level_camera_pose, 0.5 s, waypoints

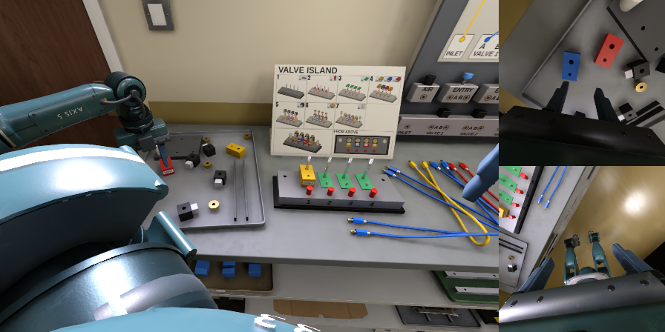R 264 148 101, 0 100 0, 70 0 -72, 110. L -258 367 439, 0 100 0, 83 0 55, 48. Base. Head 46 40. Camera 1353, 0 64 77, 100 0 0
R566537275500600500570500428110 L436592360500600500583500555048 B500500500 E500500

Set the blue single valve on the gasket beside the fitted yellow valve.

L426598360499600500580501560048 E499500
